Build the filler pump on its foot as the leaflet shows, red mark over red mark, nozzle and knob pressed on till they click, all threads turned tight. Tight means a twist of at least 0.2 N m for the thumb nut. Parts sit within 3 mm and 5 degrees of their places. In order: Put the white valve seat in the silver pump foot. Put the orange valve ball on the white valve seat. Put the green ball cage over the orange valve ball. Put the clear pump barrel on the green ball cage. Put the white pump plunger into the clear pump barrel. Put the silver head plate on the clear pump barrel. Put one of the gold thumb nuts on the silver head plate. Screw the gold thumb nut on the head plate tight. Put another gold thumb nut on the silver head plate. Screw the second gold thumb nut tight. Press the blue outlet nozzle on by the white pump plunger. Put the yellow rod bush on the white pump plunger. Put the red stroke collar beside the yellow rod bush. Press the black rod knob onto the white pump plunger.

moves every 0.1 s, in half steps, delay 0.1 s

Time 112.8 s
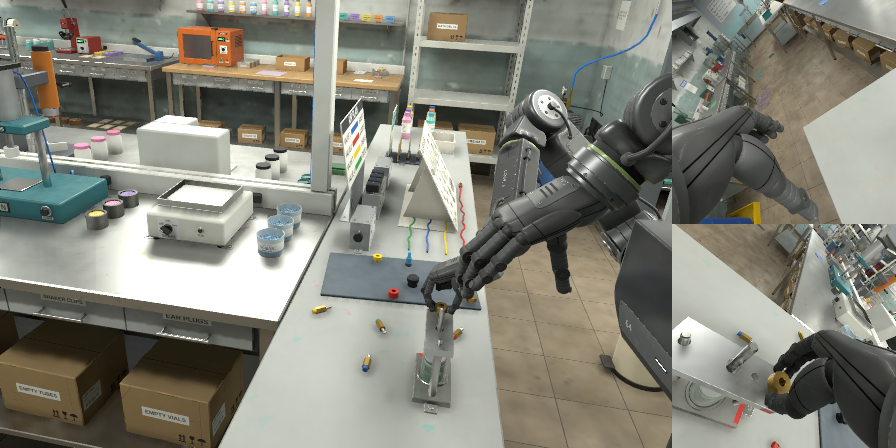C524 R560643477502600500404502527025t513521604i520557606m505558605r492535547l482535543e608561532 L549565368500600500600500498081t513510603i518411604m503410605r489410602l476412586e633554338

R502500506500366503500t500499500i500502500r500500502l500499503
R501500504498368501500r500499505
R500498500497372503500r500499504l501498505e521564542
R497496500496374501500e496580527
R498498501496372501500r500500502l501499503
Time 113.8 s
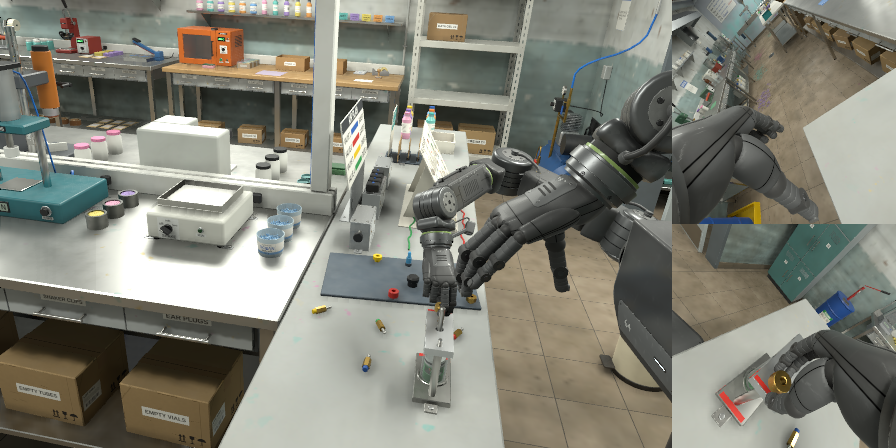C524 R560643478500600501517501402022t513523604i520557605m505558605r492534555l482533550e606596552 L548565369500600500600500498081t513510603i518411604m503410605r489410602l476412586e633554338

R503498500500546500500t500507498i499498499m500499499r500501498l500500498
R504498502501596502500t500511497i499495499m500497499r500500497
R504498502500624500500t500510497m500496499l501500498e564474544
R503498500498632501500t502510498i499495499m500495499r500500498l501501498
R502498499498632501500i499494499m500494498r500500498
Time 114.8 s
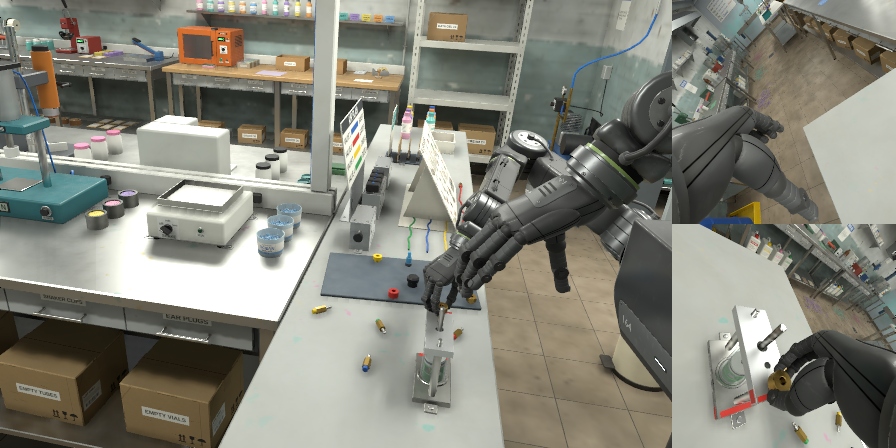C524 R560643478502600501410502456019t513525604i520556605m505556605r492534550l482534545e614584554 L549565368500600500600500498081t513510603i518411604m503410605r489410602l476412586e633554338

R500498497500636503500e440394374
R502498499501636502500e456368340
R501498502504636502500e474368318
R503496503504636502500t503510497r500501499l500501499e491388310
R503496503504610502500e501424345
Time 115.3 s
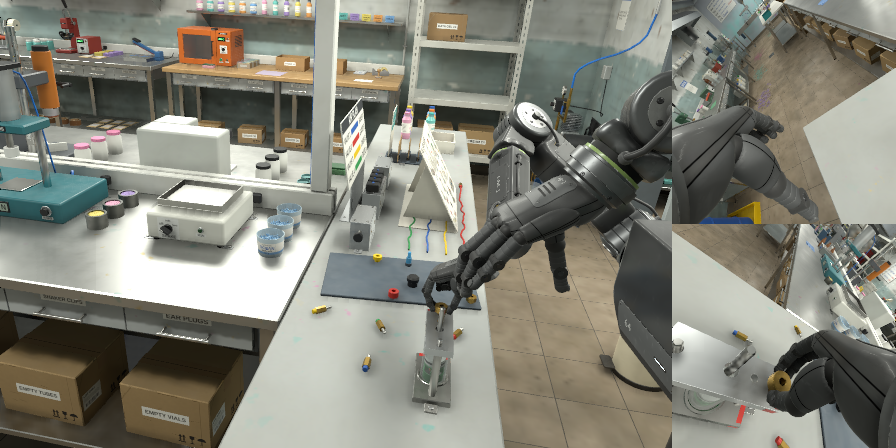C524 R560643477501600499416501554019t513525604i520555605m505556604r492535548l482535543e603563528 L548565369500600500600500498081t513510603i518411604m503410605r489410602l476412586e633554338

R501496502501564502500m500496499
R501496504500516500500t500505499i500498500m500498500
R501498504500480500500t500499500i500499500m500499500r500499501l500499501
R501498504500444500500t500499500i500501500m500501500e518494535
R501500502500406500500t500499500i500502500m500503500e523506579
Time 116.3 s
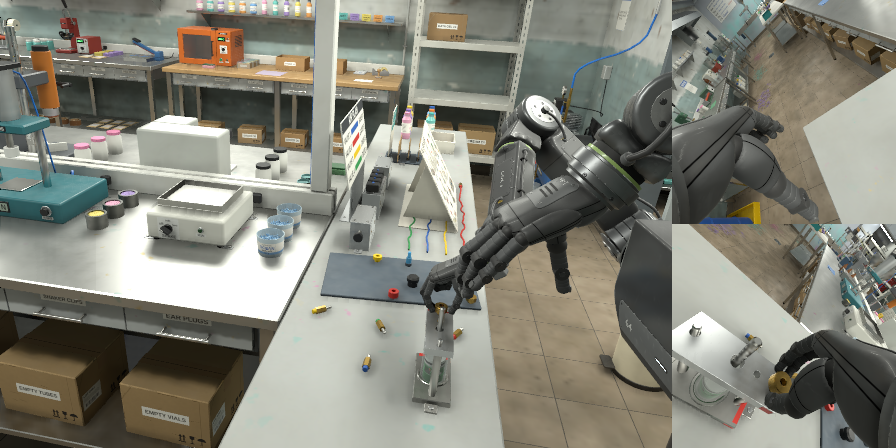C524 R560643477502600500401502516025t513521604i520558605m505559605r492534548l481534544e608565537 L549565368500600500600500498081t513510603i518411604m503410605r489410602l476412586e633554338

R501498504498366501500e545592584
R501498502497368503500t500499500r500500502l500500501
R500496500497370503500e506576533
R498496501495368504500
R498498501496366501500l501500501
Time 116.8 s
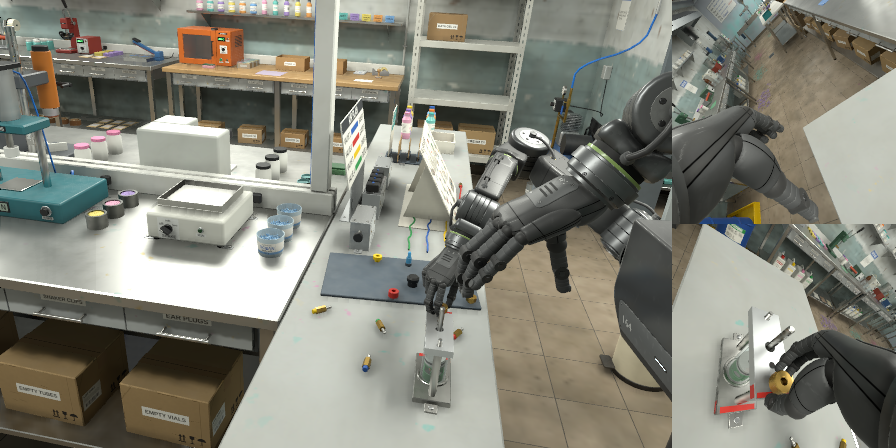C524 R560643477501600502435502424026t513520604i520559605m505559605r492534549l481534544e615586556 L549565368500600500600500498081t513510603i518411604m503410605r489410602l476412586e633554338

R500498500494364499500t500505500i500496500m500496500r500499506l501498506
R502498499496362498500i500501500
R503498497497392500500t500503500m500501500l500499504e438520452
R503498497497454500500t500503499i500499500m500499499r500500501
R503498500498524501500t500507498i500496500m500497499r500500498l500500498
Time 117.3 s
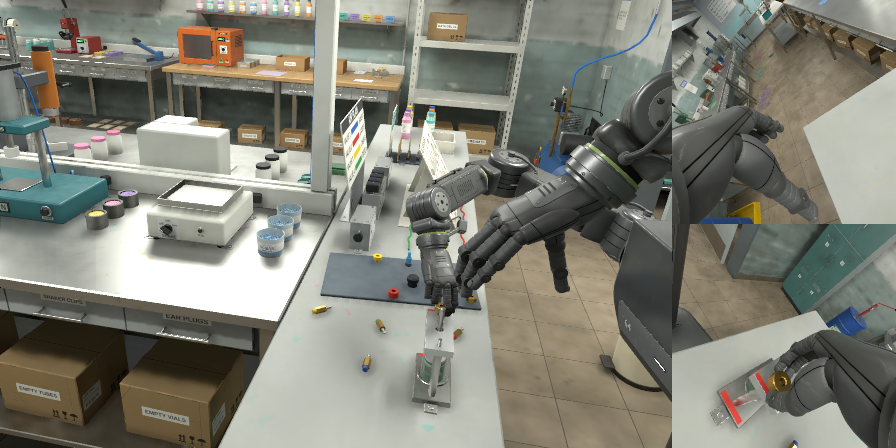C524 R560643478501600501521501402022t513523605i520558605m505557605r492533555l482533550e604596550 L548565369500600500600500498081t513510603i518411604m503410605r489410602l476412586e633554338

R504498502501582502500t500511497i499494499m500495499l501500498e547482536
R504498502501616502500m500496499r500500497
R503498500501630502500t502511497i499495499m500494498l501500498
R502498499498634501500m500493498r500500498
R502498499497632503500t502509498r500500498l500500498e529450505
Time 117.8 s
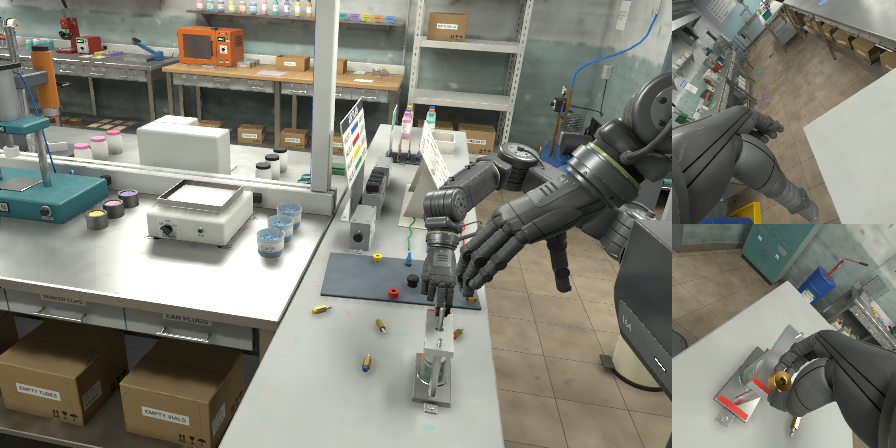C524 R560643478500600502485502401019t512525604i520556605m505557605r492533553l483533548e612592556 L549565369500600500600500498081t513510603i518411604m503410605r489410602l476412586e633554338

R502496499497632503500r500500498l500500498
R502496499497632503500r500500498
R502496499500634503500
R502496499500636503500r499500498l500501498e437446422
R500498497500636503500e435414388
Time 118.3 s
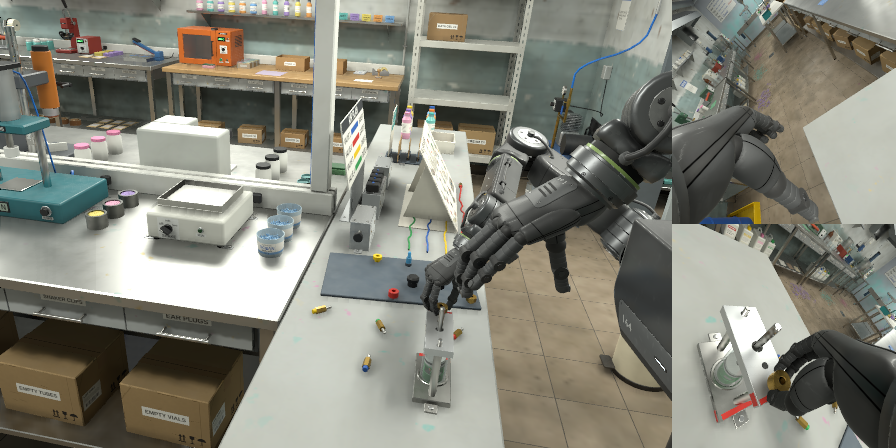C524 R560643478502600500405502470019t513525604i520556605m506556605r492533550l483533545e612582553 L549565368500600500600500498081t513510603i518411604m503410605r489410602l476412586e633554338

R502498499501636502500e447384355
R500498500503636500500t502510497r500501499l500501499e466372327
R501496502503636500500e485382312
R501496502504620502500e497412330
R501496502501578502500
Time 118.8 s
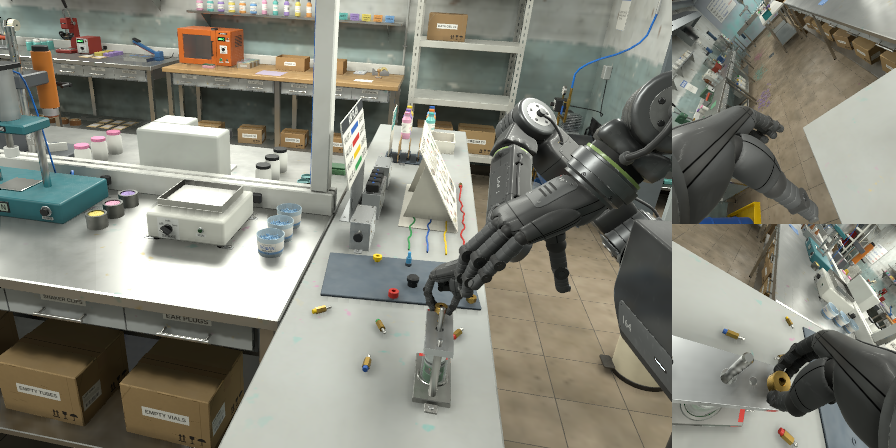C524 R560643477501600499425501566019t512524604i520555605m506555605r492534548l482534543e602560522 L549565368500600500600500498081t513510603i518411604m503410605r489410602l476412586e633554338

R503496503501536502500t503511497r500501499e501480448
hold
hold
hold
R501498502499486498500t501507498i500498499m500498499r500501500
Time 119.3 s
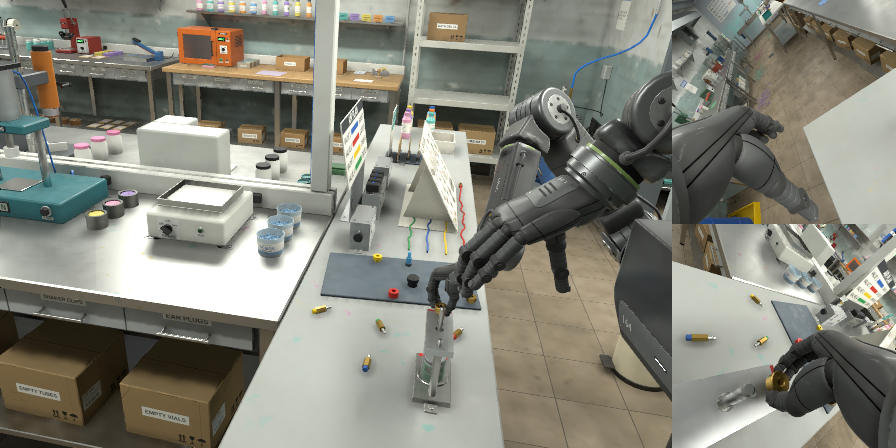C524 R560643477499600500451500587019t513524604i520555605m506555605r492535547l482535543e603553508 L549565368500600500600500498081t513510603i518411604m503410605r489410602l476412586e633554338

R501498502499464498500t500501500i500499500m500499500r499500500
R501498502500428500500t500499500i500501500m500501500r500499500
R501500502500394500500t500499500i500502500m500502500r500499500e527514591
R503500500499372498500t500498500i500503500m500502500e524556645
R504500502499364498500t499498500i500503500m500503500e525604680
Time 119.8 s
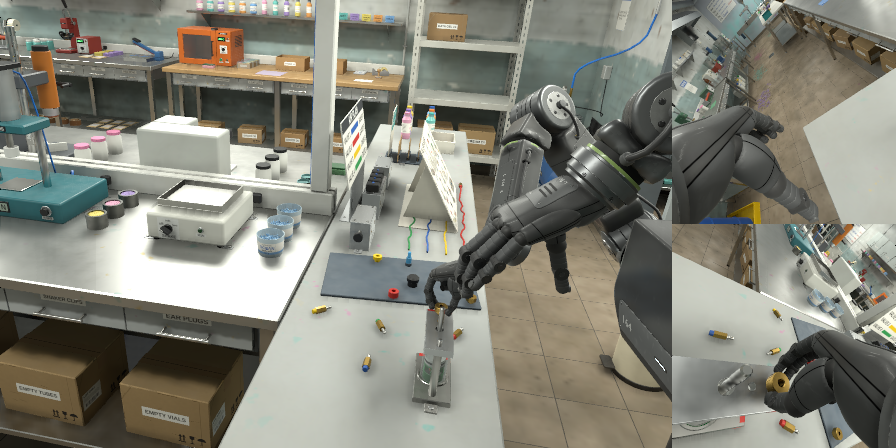C524 R560643477500600500423500564022t514522605i520556605m505556605r492534547l482535543e606554517 L549565368500600500600500498081t513510603i518411604m503410605r489410602l476412586e633554338

R503500503498364501500e530642684
R502500506498364501500m500502500e543642655
R502500506498366501500m500501500
R503498503498368501500t500499500r500500502l500500502
R500498500497372503500r500500504l500499503e518574545
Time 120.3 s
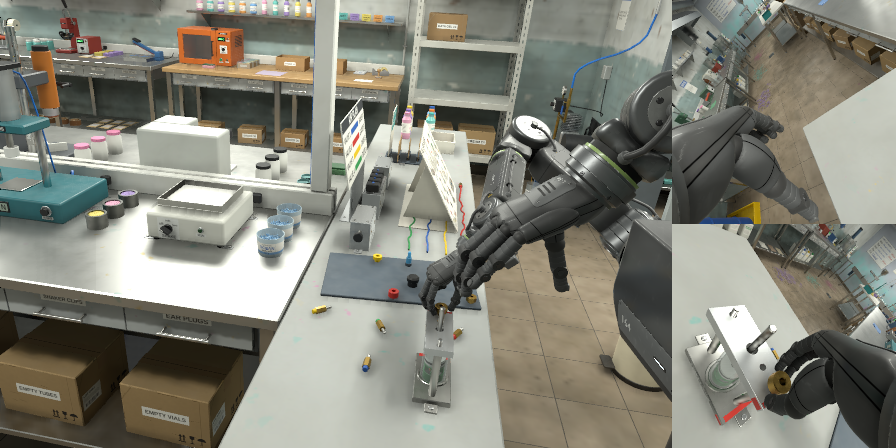C524 R560643477502600501406502466027t513520605i520559605m506559605r492534547l482535543e613578551 L548565369500600500600500498081t513510603i518411604m503410605r489410602l476412586e633554338

R499496498496374501500l500499502e496578527
R498498501496372501500l501498503
R501498502496368498500t500502500m500499500r500500505l500499505
R502498499496364498500t500506500i500496500m500495500
R503498497496364498500l500500503e425528445
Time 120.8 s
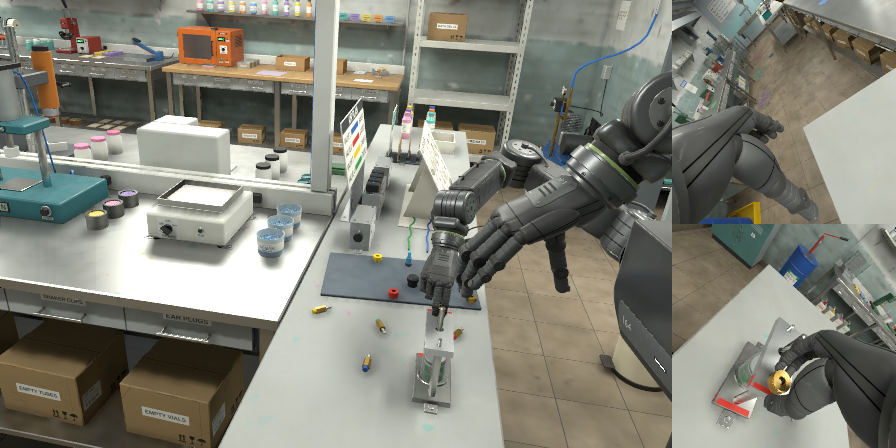C524 R560643478500600502476502403028t513519605i520559605m506560605r492534552l482532547e612592556 L548565369500600500600500498081t513510603i518411604m503410605r489410602l476412586e633554338

R502498496497408500500i500495500m499500500
R503498497497474500500i500499500m500499500
R503498500500546500500t500507498i500499499m500497499r500500499l500500499
R504498502501596502500t500512496i499497499m500495498r500500497l501500498
R504498502501624502500t501513496i499496499m500495498e564470544
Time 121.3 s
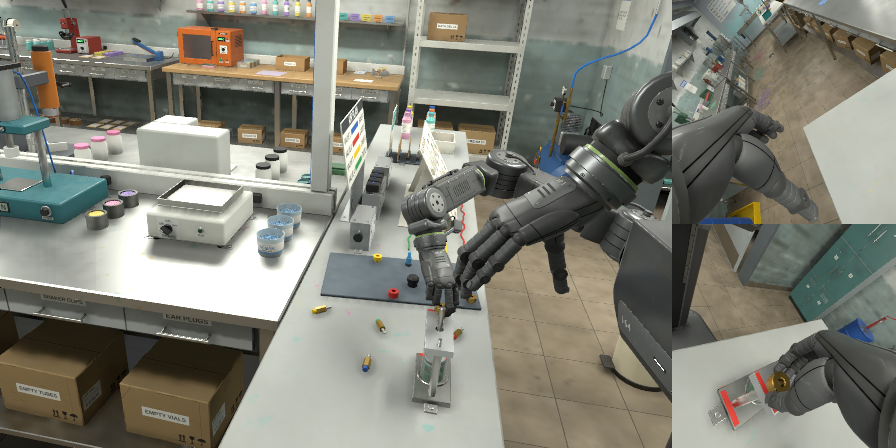C524 R560643477501600500530500405022t513522605i520556605m505557605r492534555l482532550e604596550 L548565368500600500600500498081t513510603i518411604m503410605r489410602l476412586e633554338

R503498500500632503500i499494499m500493498l501500498
R503498497497634503500r500500498l501500498
R503498497497632503500r500500498
R502496499497630503500t502510497r500500498l500500498e498454481
R502496499500632503500
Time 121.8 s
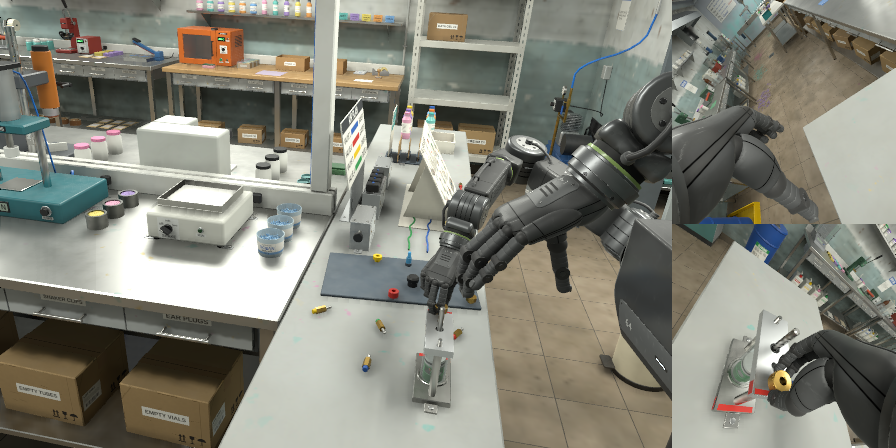C524 R560643478501600501434502425018t512526604i520556605m505557605r492534552l483533547e615588557 L549565368500600500600500498081t513510603i518411604m503410605r489410602l476412586e633554338

R500496500500634503500t503510497r500500498l500500498
R500496497500636503500e434440415
R500498497500636503500e436404379
R502498499501636502500t502511497r500501498l500501499e451374344
R501496502504636502500e471370321
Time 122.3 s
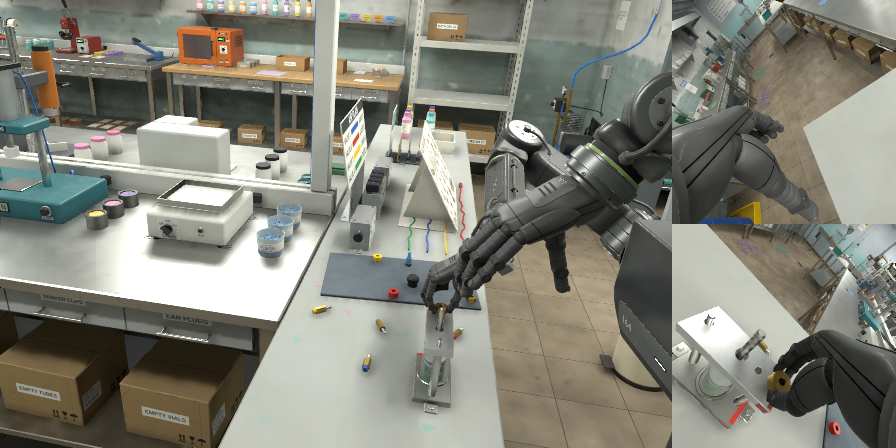C524 R560643477502600499401502516019t513525604i520556605m506556605r492534550l483533545e605576543 L549565369500600500600500498081t513510603i518411604m503410605r489410602l476412586e633554338

R501496502506636501500e489386311
R501496502504608502500e499424346
R501496502501564502500l500501499
R501496504501514502500t501505499i500498499m500497499
R501498504500480500500t501500500i500500499m500499500l500500501
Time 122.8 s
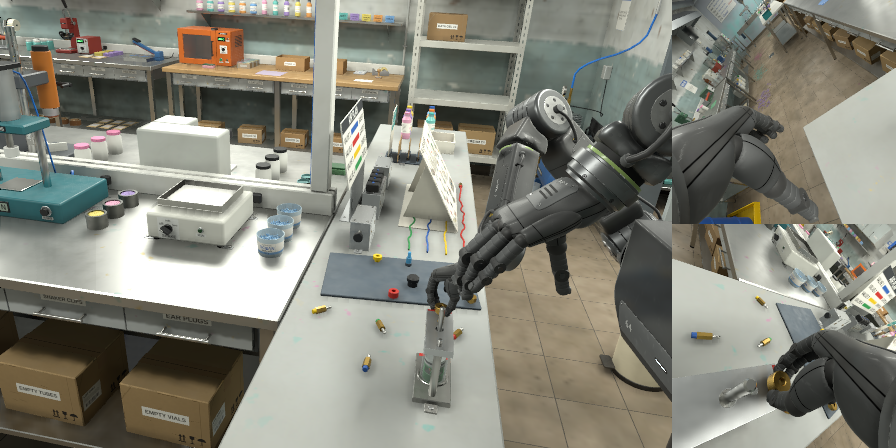C524 R560643477500600500449500586019t513525604i520556605m506556605r492535548l482534544e602554510 L548565368500600500600500498081t513510603i518411604m503410605r489410602l476412586e633554338

R501498504500444500500t501499500i500501500m500501500l500499501e518494535
R501498502500408500500t500499500i500502501m500502500
R503498500500378500500t500499500i500503501m500503500e526536625
R506500501499366498500t499498500i500503500m500504500e523588672
R504500502497362500500e528632691
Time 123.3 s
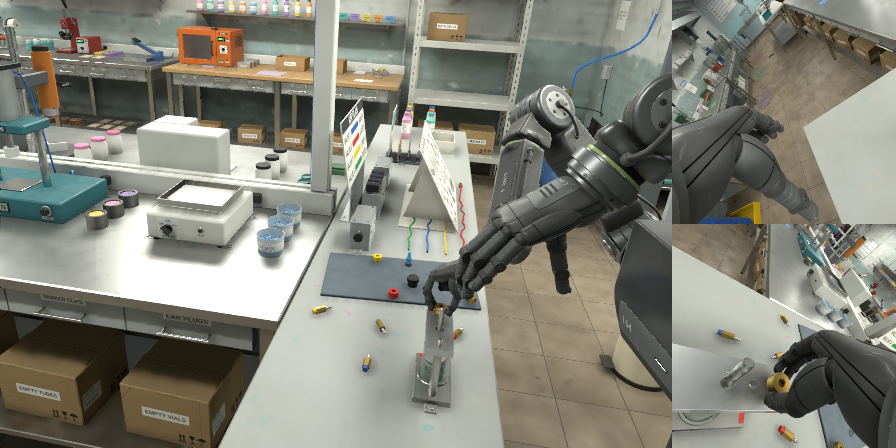C524 R560643477501600500416500554023t514522605i520557606m506557605r492535548l482533544e606555520 L549565368500600500600500498081t513510603i518411604m503410605r489410602l476412586e633554338

R502500506498364501500e538650672
R501500507500364503500r500500502l500500501
R502500506500366503500r500500503l501499502
R501498502497370503500t500499500r500499503l501500504e530570553
R499496498496372501500r500499505e505580535
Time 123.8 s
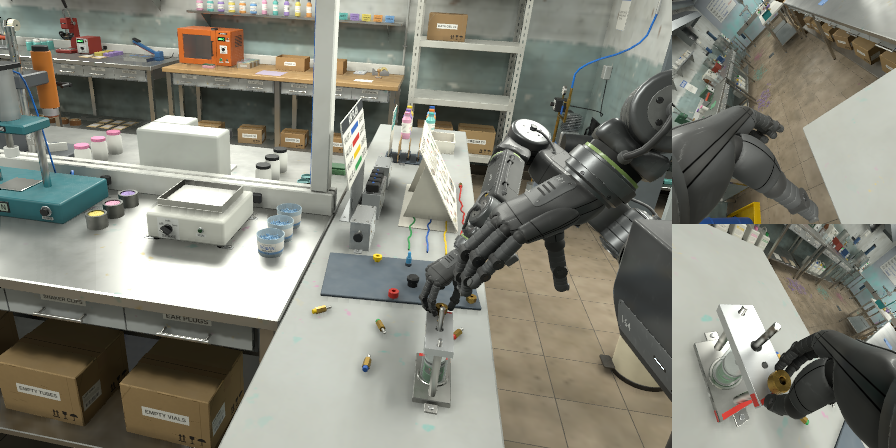C524 R560643478502600502411502455028t513520605i520559605m506560605r492535549l482533545e614580553 L548565369500600500600500498081t513510603i518411604m503410605r489410602l476412586e633554338

R497496500496374501500
R498498501496370501500r499500504l500500502
R501498502496366501500t500505500i500496500m500495500
R502498499497362500500t500506500
R503498497497386500500i500496500m500494500l500500501e436518449
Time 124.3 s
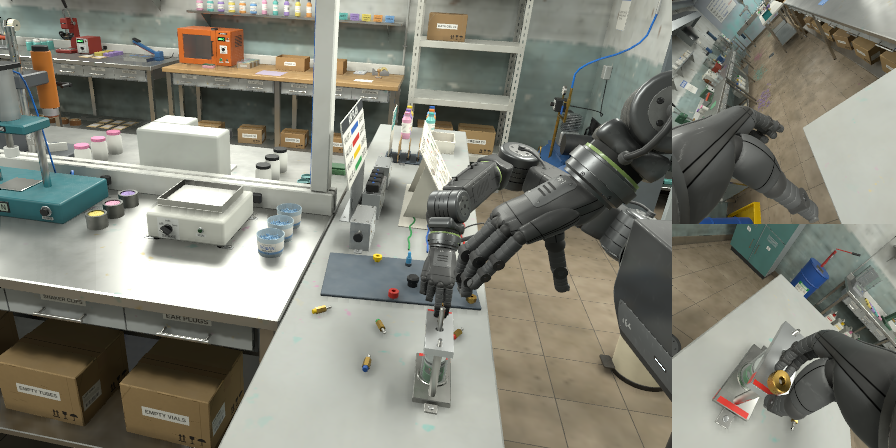C524 R560643478500600502488502401027t513520605i520559605m506560605r492534555l482533549e610594555 L548565369500600500600500498081t513510603i518411604m503410605r489410602l476412586e633554338

R503498497497446500500t500502499i500499500m500498499
R503498500498516501500t500506498i499498499m500498498r500500499l500500499
R504498502500578500500t500511497i499496499m500497498r500500497l500500498
R504498502500614500500t500512497l501500498e562476545
R503498500500630500500t502511497i499495499m499495499l501500498
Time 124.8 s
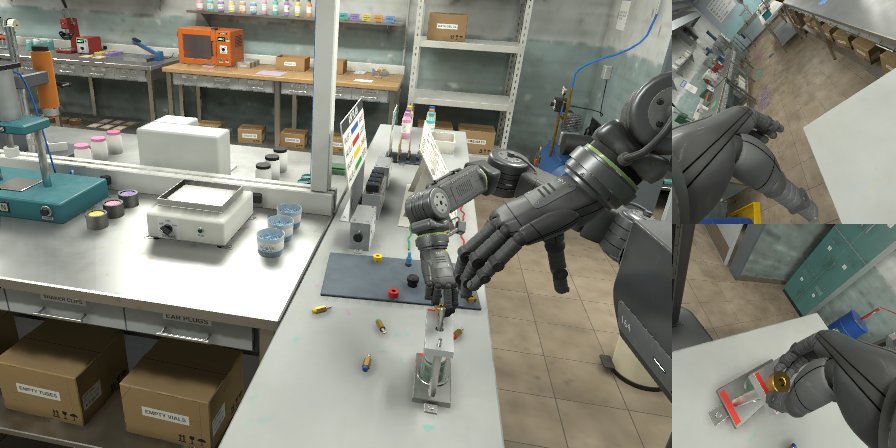C524 R560643478500600501516501401020t512524604i520556605m506556605r491534555l482533549e606596552 L548565368500600500600500498081t513510603i518411604m503410605r489410602l476412586e633554338

R502498499498634501500m499494498r500500498l501500498
R502498499498632501500r500500498
R502496499497630503500i499494498r500500498l500500498
R502496499500632503500
R502496499500634503500r500500498l500500498e456452448
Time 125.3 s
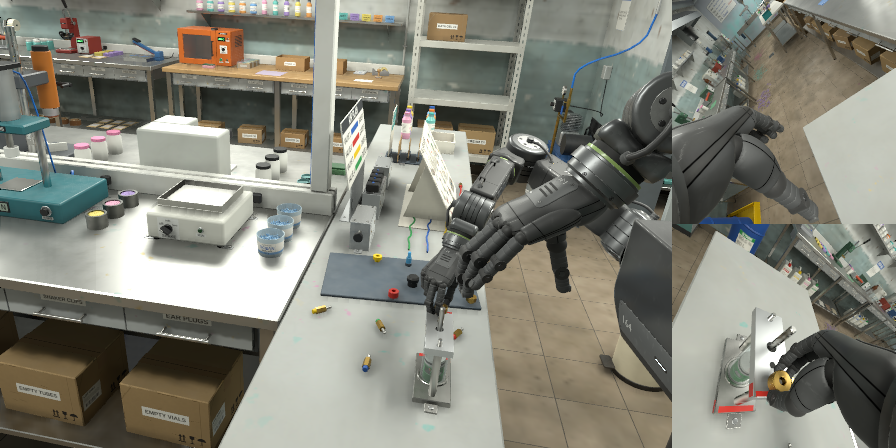C524 R560643478502600501426502433019t513525604i520556605m505556605r492534551l482533546e615587556 L549565368500600500600500498081t513510603i518411604m503410605r489410602l476412586e633554338

R502496499500636503500
R502496499500636503500e434420396
R502498499501636502500m500495499r500501498l500501499e444388360
R500498500504636502500e462368328
R501496502504636502500e480376313
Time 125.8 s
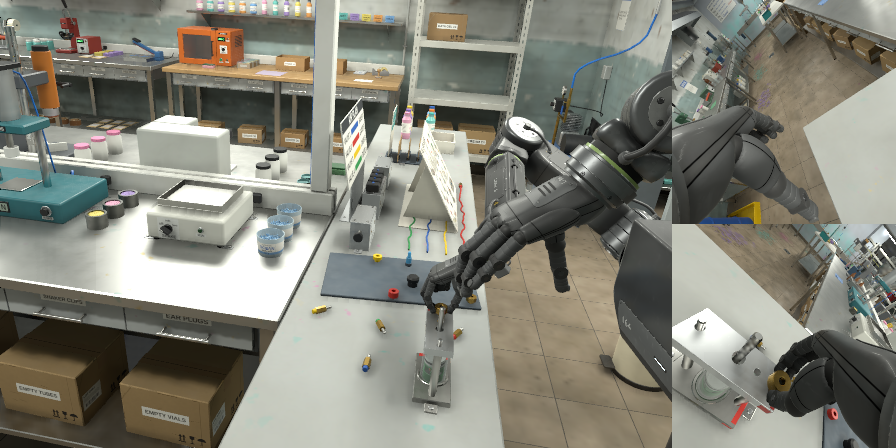C524 R560643477501600499404502528019t513524604i520556605m505556605r492534549l482533544e604573539 L548565369500600500600500498081t513510603i518411604m503410605r489410602l476412586e633554338

R501496502504624502500e496406329
R503496503501584502500t501511497i500495499r500501499l500501499e502446385
hold
hold
R503496503
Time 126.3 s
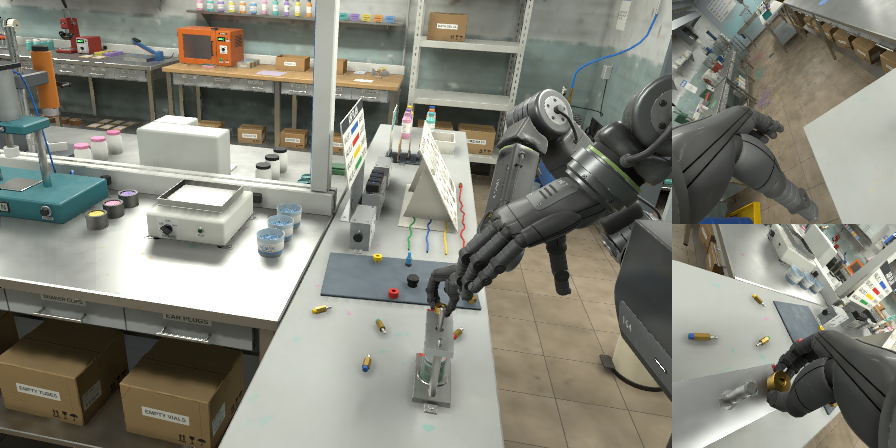C524 R560643477500600500451500587019t512524604i520556605m505556605r492535547l482535543e602554510 L548565368500600500600500498081t513510603i518411604m503410605r489410602l476412586e633554338

hold
R501498502502494499500t501508498i499497499m500498499r500501500
R501498502500482500500t500502500i500499500m500499500r500501500e510490500
R503498503500458500500t500499500i500501500m500501500r500499500
R503498503500422500500t500498500i500501500m500502500r500499500
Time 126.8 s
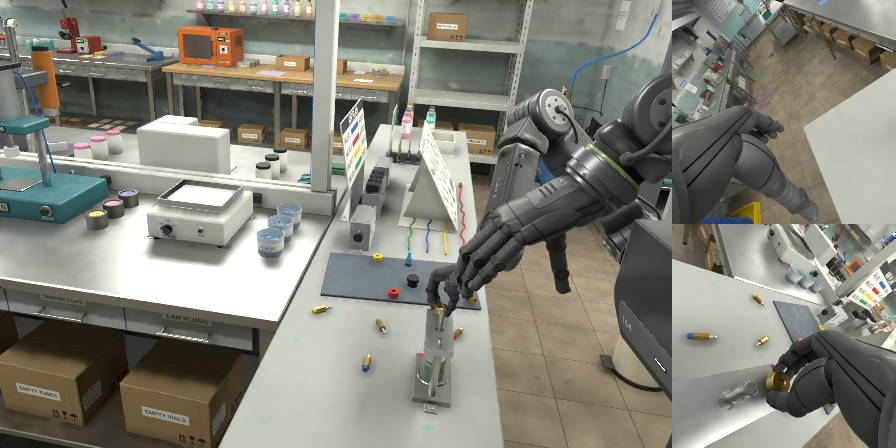C524 R560643477500600500448500586020t512524604i520556605m505555605r492536547l482535543e603554509 L548565368500600500600500498081t513510603i518411604m503410605r489410602l476412586e633554338

R503500503500388500500t500498500i500502500m500502500e522528613
R503500500499370498500t500498500i500503500m500503500e518576665
R504500502497364500500t500498500i500502500m500503500e522622690
R503500503498364501500i500501500e533648681
R502498506498364504500i500499500e547636644
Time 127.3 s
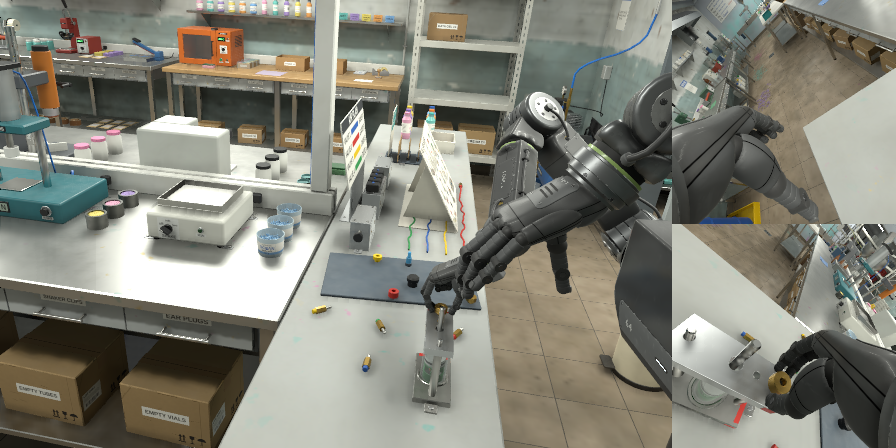C524 R560643477502600500403502523026t512521604i520559605m505559605r492535547l482535543e607563534 L549565368500600500600500498081t513510603i518411604m503410605r489410602l476412586e633554338

R502498506500366503500t500499500i500500501r500499503l500499503
R501498504498370501500i500501500l500499502
R498498501497372503500r500499506l501498505e514570537
R497498500496374501500e492578522
R498498501496372501500m501500500
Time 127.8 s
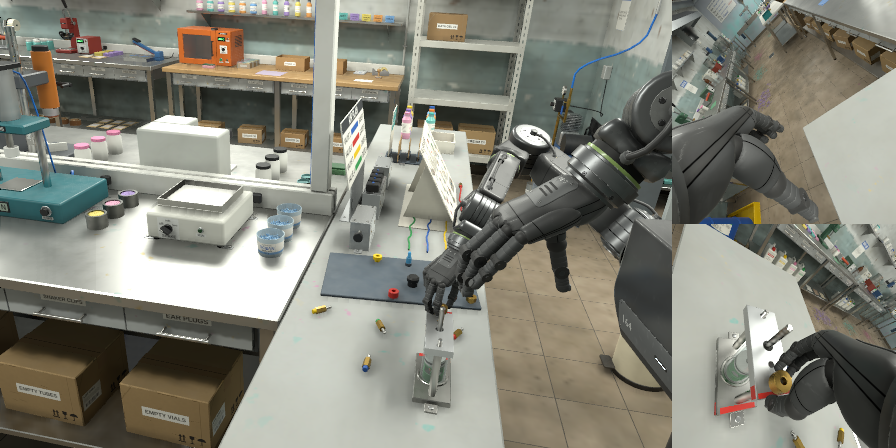C524 R560643477501600502429502429028t512519604i520559605m505560605r492534551l482534545e615584555 L549565368500600500600500498081t513510603i518411604m503410605r489410602l476412586e633554338

R500498500496368498500t501502500i500499500m501498500r500500503l500500503
R502498499496364498500t501505500i500496500m501495500
R503498497496368498500m500495500
R503498497497420500500t500504500i500496500m499500500
R503498497498488501500t500501499i499500500m500499499e491500492
